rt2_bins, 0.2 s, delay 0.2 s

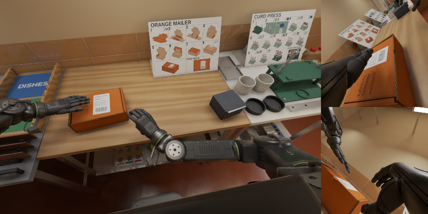R 426 43 127, 66 49 -57, 46 34 82, 47, tips 12 10 104, 18 69 105, 3 69 105, -10 69 102, -24 70 91. L 526 299 88, 12 -21 -97, -52 82 -24, 24, tips 47 -88 62, 23 -121 81, 3 -128 86, -15 -122 81, -33 -103 71. Base. Head -10 54. Camera 125 -11 623, 58 -10 -81, -17 -98 0

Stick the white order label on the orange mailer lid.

0 127 122 128 128 128 128 105 128 128 128 128 128 128 128 128 128 128 128 128 128 128 128 106 153 133 123 129 136 178 128 128 128 128 128 128 128 128 128 128 128 128 128 128 128 128 128 128 128 128
